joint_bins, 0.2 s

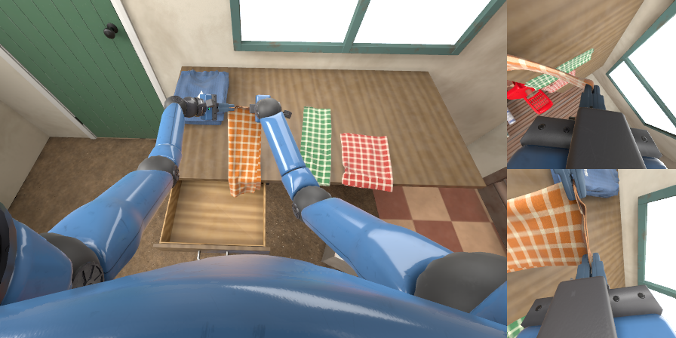R joints -21 31 68 -8 -54 -71, 740 9 1037, 70 15 -70, 71 0 71, 7. L joints 8 39 42 65 -67 40, 741 125 1034, 44 -78 -44, 71 0 71, 3. Torso joints 807. Base. Camera 95 3 1714, 47 2 -88, 4 -100 0

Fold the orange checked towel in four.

128 129 132 129 123 127 20 128 126 137 125 125 135 12 121 128 128 128
